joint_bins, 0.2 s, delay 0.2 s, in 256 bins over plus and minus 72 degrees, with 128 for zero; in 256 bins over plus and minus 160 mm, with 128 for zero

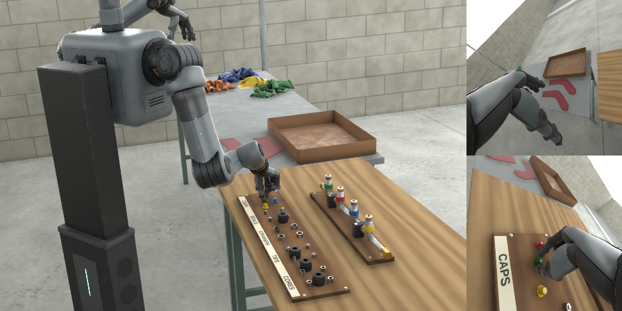R joints -9 23 -31 97 -6 -46 35, 469 -188 20, 0 -1 -100, 100 9 -1, 5, tips 17 32 123, 25 63 125, 6 44 75, -13 40 67. L joints 48 66 -19 123 63 -98 51, 561 230 530, 0 0 -100, -100 0 0, 96, tips 17 13 122, 29 -106 123, 6 -107 125, -18 -107 121. Torso joints 875. Base. Camera -1036 -1279 841, 73 59 -34, 61 -79 -7

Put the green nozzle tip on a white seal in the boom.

128 128 128 128 128 128 128 0 128 129 128 128 127 128 128 128 128 128 128 128 128 128 128 128 128 128 128 255 128 128 128 128 128 128 128 128 128 128 128 128 128 128 128 128
